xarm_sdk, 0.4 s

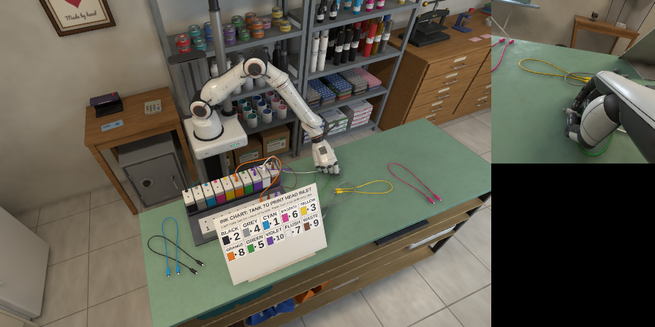R 492 556 849, 13 37 -92, 95 -31 1, 0, tips 25 53 154, 26 79 156, 9 61 93, -14 58 83, -30 58 75. Base. Camera 1256 -156 1960, -66 19 -73, 35 93 -7
arm.set_servo_cartesian([492.4, 556.0, 848.7, 179.6, -23.2, 72.0])
arm.set_gripper_position(0)
arm.move_thumb(24.6, 53.0, 154.0)
arm.move_index(25.9, 79.5, 156.1)
arm.move_middle(9.3, 61.0, 93.2)
arm.move_ring(-13.7, 58.1, 83.2)
arm.move_little(-30.5, 58.4, 75.3)
base.move(0.0, 0.0, 0.0)

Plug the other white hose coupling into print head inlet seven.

arm.set_servo_cartesian([492.3, 555.9, 862.0, 179.6, -23.2, 72.0])
arm.move_thumb(27.8, 75.0, 142.3)
arm.move_index(30.6, 58.9, 143.9)
arm.move_middle(9.3, 64.0, 89.2)
arm.move_ring(-14.7, 60.6, 79.2)
arm.move_little(-30.7, 59.1, 71.7)
